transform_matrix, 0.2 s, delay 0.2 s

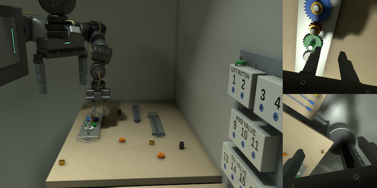R 418 -223 357, 0 0 -100, -59 -80 0, 110. L 385 318 85, 0 0 -100, 99 12 0, 37. Base. Camera 654 -881 517, -5 96 -27, 100 6 0
right matrix: 0.804 -0.594 -0.002 0.418 -0.594 -0.804 -0.003 -0.223 0.000 0.003 -1.000 0.357; gripper: 0.110
left matrix: -0.118 0.993 0.004 0.385 0.993 0.118 -0.003 0.318 -0.004 0.004 -1.000 0.085; gripper: 0.037
base: 0.000 0.000 0.000

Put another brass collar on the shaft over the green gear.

right matrix: 0.804 -0.594 -0.003 0.419 -0.594 -0.804 -0.002 -0.223 -0.001 0.003 -1.000 0.356
left matrix: -0.116 0.993 0.002 0.476 0.993 0.116 -0.002 0.265 -0.002 0.002 -1.000 0.073
